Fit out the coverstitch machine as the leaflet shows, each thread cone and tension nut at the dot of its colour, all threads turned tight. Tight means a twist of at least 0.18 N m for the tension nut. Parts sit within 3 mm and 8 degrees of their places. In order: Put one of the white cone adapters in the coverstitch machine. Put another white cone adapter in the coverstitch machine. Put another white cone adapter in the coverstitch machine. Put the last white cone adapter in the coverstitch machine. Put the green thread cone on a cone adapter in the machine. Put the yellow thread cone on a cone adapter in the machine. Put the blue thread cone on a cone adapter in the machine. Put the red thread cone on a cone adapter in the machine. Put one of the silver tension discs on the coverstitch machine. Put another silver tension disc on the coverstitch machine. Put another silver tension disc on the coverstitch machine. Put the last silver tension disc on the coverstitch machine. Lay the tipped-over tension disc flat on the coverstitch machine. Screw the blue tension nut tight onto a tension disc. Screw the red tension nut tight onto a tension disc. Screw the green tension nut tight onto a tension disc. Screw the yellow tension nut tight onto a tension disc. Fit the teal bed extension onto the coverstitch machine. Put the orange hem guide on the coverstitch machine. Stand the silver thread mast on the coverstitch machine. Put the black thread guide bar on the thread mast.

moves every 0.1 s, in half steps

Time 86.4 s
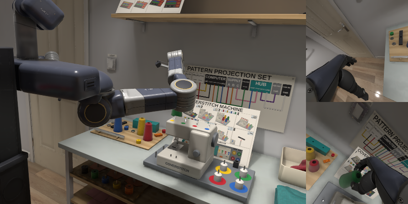C515 R539569542499600500551500586035t515523624i524572625m506573625r490543556l478541551e526543444 L377582567500600500517500401096t515512623i521394624m504394625r487393622l472396602e306550523

R579472431500510498500
R569470421500510500500
R562466415500510500500e503490448
R556464414500508500500e500486445
R552466411500508500500e498490444
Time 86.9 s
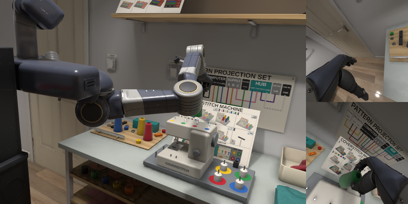C515 R558560520500600500559500581035t515523624i524572625m506573625r490543556l478541551e528542429 L377582567500600500517500401096t515512623i521394624m504394625r487393622l472396602e306550523

R551470409500508500500e497496448
R553478407498508500500e495498450
R557488408498506500500e494500454
R562502413500506500500e495510460
R565518420500506500500e495518466
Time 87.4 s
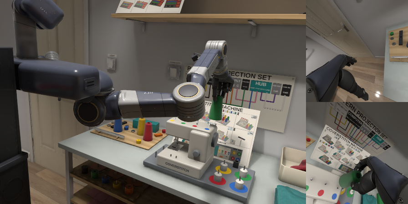C515 R575556495500600500564500577035t515523624i524572625m506573625r490543556l478541551e526542415 L377582567500600500517500401096t515512623i521394624m504394625r487393622l472396602e306550523

R567536431e497524475
R569552439e500530484
R568566452e501536494
R564574461e503536503
R558580470500502498500
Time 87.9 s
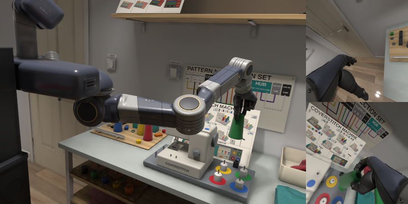C515 R594572480499600500565501576035t515523624i524572625m506573625r490543556l478541551e526551411 L377582567500600500517500401096t515512623i521394624m504394625r487393622l472396602e306550523

R553584475
R545588481
R534588487
R518572492
R507548495e499522504
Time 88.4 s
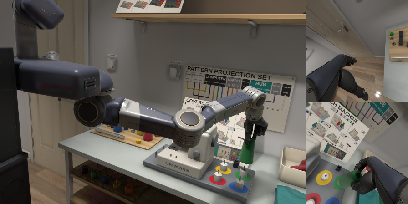C515 R606597475500600500566500575035t515523624i524572625m506573625r490543556l478541551e527563414 L377582567500600500517500401096t515512623i521394624m504394625r487393622l472396602e306550523

R500522498e500506500
hold
hold
hold
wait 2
R496496501
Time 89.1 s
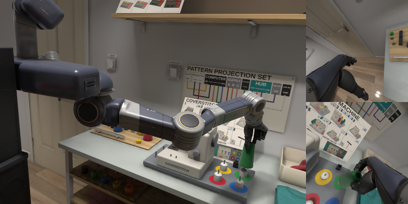C515 R606600475500600500566500575035t515523624i524572625m506573625r490543556l478541551e526564414 L377582567500600500517500401096t515512623i521394624m504394625r487393622l472396602e306550523

R494496501
hold
hold
hold
R498516502
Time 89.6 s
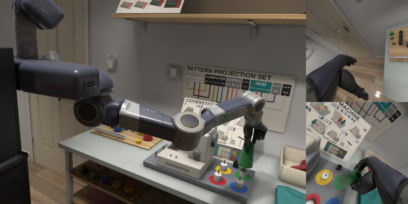C515 R606600476500600500566500575035t515523624i524572625m506573625r490543556l478541551e526564414 L377582567500600500517500401096t515512623i521394624m504394625r487393622l472396602e306550523

R498534502
R498544500
R498546500
R496538499
R496528499t502516496i499492498m500491497
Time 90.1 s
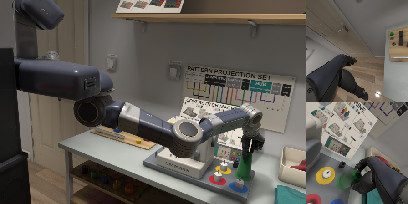C515 R606611476500600500566500575035t515523624i524572625m506573625r490543556l478541551e525570414 L377582567500600500517500401096t515512623i521394624m504394625r487393622l472396602e306550523

R497516497t501505499i500497499m500497499
Rt500499500i500501500m500501500
R498498500t500498500i500503500m500502500
Rt500497500i500504500m500504500
Rt500497500i500504500m500504500
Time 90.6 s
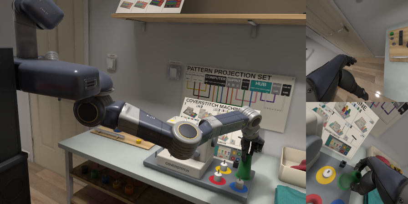C515 R606614476500600500566500575041t515519624i525575625m506576625r490543556l478541551e525572414 L377582567500600500517500401096t515512623i521394624m504394625r487393622l472396602e306550523

Rt500491500i500508500m500508500r500498504l500500503
Rt500493500i499506500m500505500r500499503l500499503
Rr500498507l501498506
Rr500499504l500499504
R498494498r500500504l500500503
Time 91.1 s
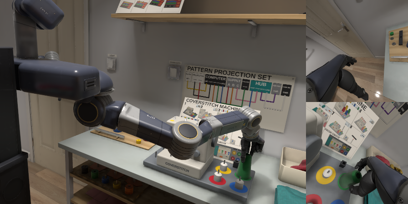C515 R606614476500600500566500575055t515512624i524581625m507582625r490541562l478540557e525572414 L377582567500600500517500401096t515512623i521394624m504394625r487393622l472396602e306550523

R498480502r500500502l500500502
R496466507500498500500r500500502
R494462517r500500502
R492466529500498500500r500500502l501500501e510474519
R489468549500498500500r500499501
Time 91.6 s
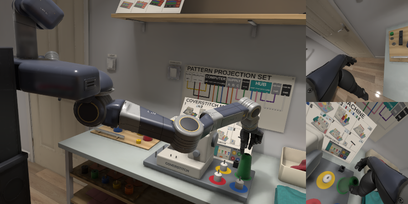C515 R605606481500600500565500576055t515512624i524581625m507582625r490541565l479540559e526567416 L377582567500600500517500401096t515512623i521394624m504394625r487393622l472396602e306550523

R486472571500496500500r500499501
R480478590500496500500l500499501
R472486598500494500500
R465488601500494500500
R461486600500494500500
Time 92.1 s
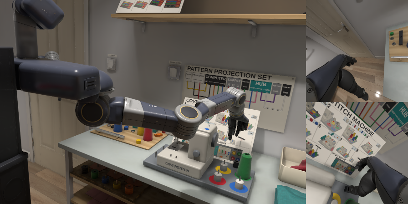C515 R598601508499600499561501579055t515512624i524581625m507582625r490540566l479539560e528563432 L377582567500600500517500401096t515512623i521394624m504394625r487393622l472396602e306550523

R452480596500492498500e497480552
R442474587500492498500
R433470579502492500500
R426468574502492500500
R420466566500494500500
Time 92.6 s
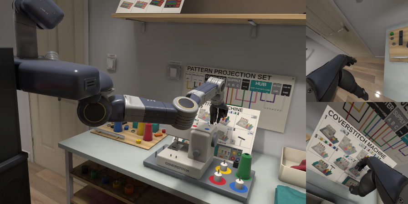C515 R581594531500600500555500584055t515512624i524581625m507582625r490540566l479539560e527559443 L377582567500600500517500401096t515512623i521394624m504394625r487393622l472396602e306550523

R413468559500494500500e499484524
R410474556500492500500e496486520
R406478553500492500500e495490523
R405488551500492500500e494494527
R405498551500492500500e492500529
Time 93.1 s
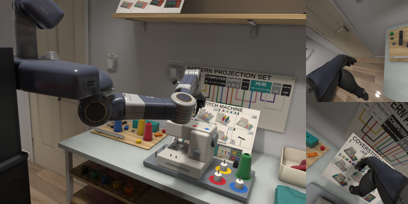C515 R555589547500600500549500587055t515512624i524581625m507582625r490540566l479539560e526556449 L377582567500600500517500401096t515512623i521394624m504394625r487393622l472396602e306550523

R405504551502494500500e491502533
R405510551500494500500e487500538
R404514553500494502500e483500548
R406518553
R408520553500498500500
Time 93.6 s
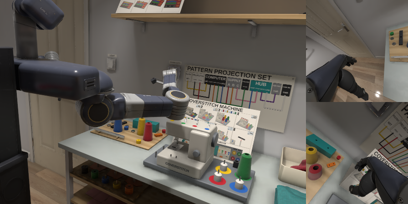C515 R532592560500600500545500589055t515512624i524581625m507582625r490540566l479539560e522556459 L377582567500600500517500401096t515512623i521394624m504394625r487393622l472396602e306550523

R410522556
R411522558e464504562
R413522559e460496561
R415522561
R416522563
